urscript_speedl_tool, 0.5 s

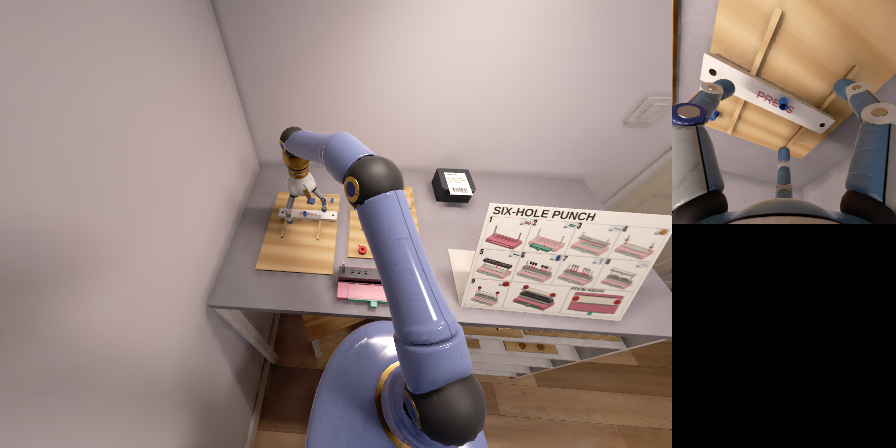R -108 633 571, 0 100 0, -100 0 8, 120, tips 0 -67 147, 59 34 147, -60 34 147. Base. Head 5 52. Camera 704, 0 78 62, 100 0 0

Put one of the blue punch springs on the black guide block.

speedl(in_tool([0.000, -0.001, 0.001, 0.00, 0.00, 0.00]), a=5)
rq_move(104)
set_thumb([0.000, 0.021, 0.001])
set_index([-0.035, -0.019, 0.001])
set_middle([0.032, -0.019, 0.001])
set_base([0.000, 0.000, 0.000])
set_head([0.00, 0.00])
